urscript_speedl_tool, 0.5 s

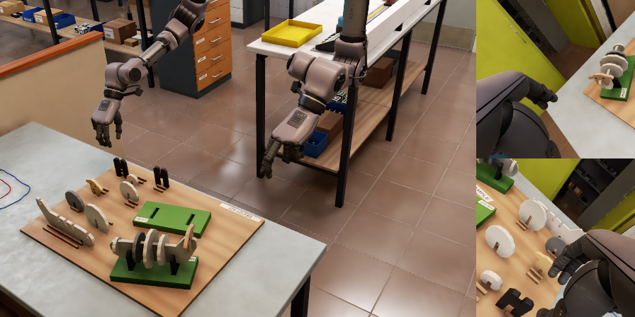R -448 822 1333, -1 100 -4, -40 -4 -91, 41, tips 15 19 125, 23 74 126, 5 74 125, -11 40 66, -27 38 60. L 92 637 909, -4 100 -4, 76 6 65, 96, tips 15 12 123, 26 -105 124, 5 -106 125, -11 -40 66, -27 -38 60. Base. Camera 983, -2 56 83, 100 3 0

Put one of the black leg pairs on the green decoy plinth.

speedl(in_tool([0.018, 0.004, 0.077, -0.02, 0.01, -0.08]), a=5) # right
rq_move(200) # right
set_thumb([0.000, 0.011, -0.002]) # right
set_index([-0.001, -0.011, -0.001]) # right
set_middle([0.000, -0.010, -0.001]) # right
set_ring([0.000, 0.000, -0.002]) # right
set_little([0.000, 0.000, 0.000]) # right
speedl(in_tool([0.000, 0.000, 0.000, 0.00, 0.00, 0.00]), a=5) # left
rq_move(0) # left
set_thumb([0.000, 0.000, 0.000]) # left
set_index([0.000, 0.000, 0.000]) # left
set_middle([0.000, 0.000, 0.000]) # left
set_ring([0.000, 0.000, 0.000]) # left
set_little([0.000, 0.000, 0.000]) # left
set_base([0.000, 0.000, 0.000])
